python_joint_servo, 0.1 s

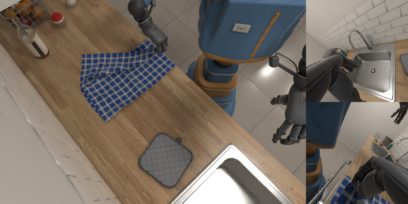R joints -51 19 66 141 99 -92 -55, 131 -383 102, 0 12 -99, 68 73 9, 0, tips 15 47 120, 24 56 124, 6 57 124, -13 52 121. L joints 102 5 -70 77 58 -98 65, 563 -27 365, 1 0 -100, -100 0 -1, 96, tips 17 13 122, 29 -105 124, 6 -107 125, -18 -107 121. Torso joints 448. Camera 784 -379 990, -38 -2 -92, -6 100 0
right.servo_j([-0.893, 0.339, 1.148, 2.465, 1.736, -1.605, -0.960])
right.gripper.move(0.000)
right.move_thumb(0.015, 0.047, 0.120)
right.move_index(0.024, 0.056, 0.124)
right.move_middle(0.006, 0.057, 0.124)
right.move_ring(-0.013, 0.052, 0.121)
left.servo_j([1.775, 0.082, -1.221, 1.345, 1.015, -1.719, 1.129])
left.gripper.move(0.096)
left.move_thumb(0.017, 0.013, 0.122)
left.move_index(0.029, -0.105, 0.124)
left.move_middle(0.006, -0.107, 0.125)
left.move_ring(-0.018, -0.107, 0.121)
torso.move(0.448)

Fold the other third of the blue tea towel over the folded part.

right.servo_j([-0.851, 0.332, 1.007, 2.469, 1.631, -1.551, -0.948])
right.move_thumb(0.022, 0.074, 0.103)
right.move_index(0.022, 0.036, 0.114)
right.move_middle(0.006, 0.044, 0.118)
left.servo_j([1.775, 0.084, -1.221, 1.347, 1.016, -1.720, 1.130])
left.move_index(0.029, -0.107, 0.124)
